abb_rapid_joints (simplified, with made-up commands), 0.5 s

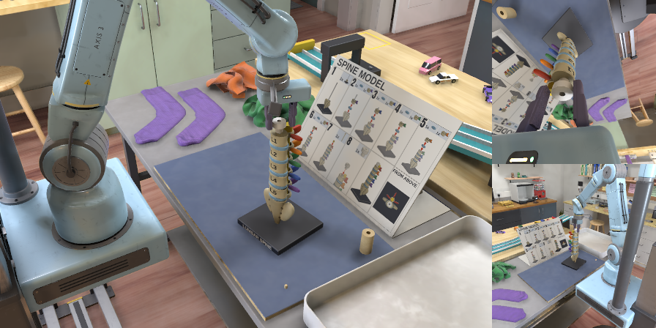R joints 22 15 12 120 -18 53 -95, 449 -82 313, 0 0 -100, -96 28 0, 39. Torso joints 573. Base. Camera -48 -874 871, 39 72 -58, 87 -49 -2
MoveAbsJ [21.9,15.2,11.8,120.1,-18.2,52.7,-95.2], v10, fine, tool0;
g_MoveTo 38.5;
Set_torso [573.3];
Set_base [0.0,0.0,0.0];

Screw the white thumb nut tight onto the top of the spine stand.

MoveAbsJ [23.8,15.6,13.7,119.7,-19.0,53.0,-105.5], v20, fine, tool0;
